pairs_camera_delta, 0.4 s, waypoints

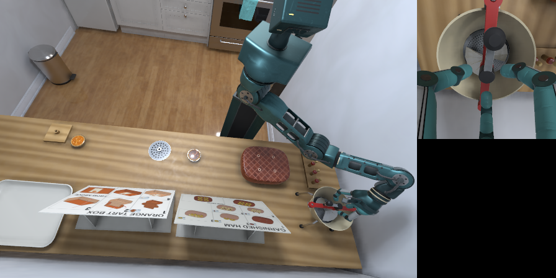R 573 286 798, -12 45 89, 50 -74 44, 46, tips 0 -32 152, 27 16 152, -27 16 152. Base. Camera 980, 11 -46 -88

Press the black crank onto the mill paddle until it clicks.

position x=+2 y=-27 z=-44 rotation rx=-10.8 ry=+9.5 rz=-6.6 grip=+43 thumb thumb_x=+0 thumb_y=-21 thumb_z=+0 index index_x=+18 index_y=+10 index_z=+0 middle middle_x=-19 middle_y=+11 middle_z=+0 | base forward=+0 left=+0 turn_left=+0.0
